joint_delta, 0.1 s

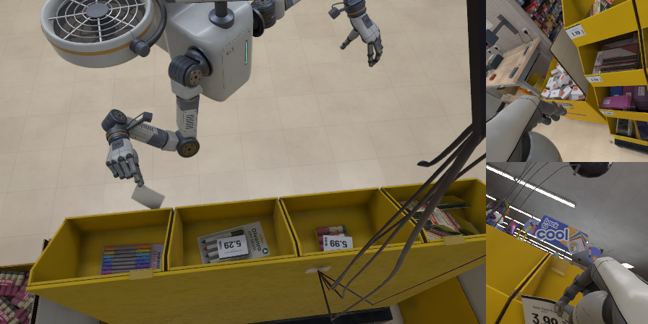R joints 10 14 114 129 79 -96 -35, 184 -507 418, 78 -30 -55, 43 -37 82, 0, tips 20 46 123, 17 55 125, 7 45 63, -10 43 56, -22 41 51. L joints 100 88 -70 123 86 -84 34, 384 308 449, 0 0 -100, -100 1 0, 96, tips 15 12 123, 21 -106 124, 4 -106 125, -13 -107 122, -28 -104 102. Torso joints 686. Camera 708 -672 1323, -33 39 -86, 75 66 1

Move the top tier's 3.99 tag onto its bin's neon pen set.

R388618486450503494623501t498522488i503478489m500499501r500500500l500500500 L498502498501498504500500 T502
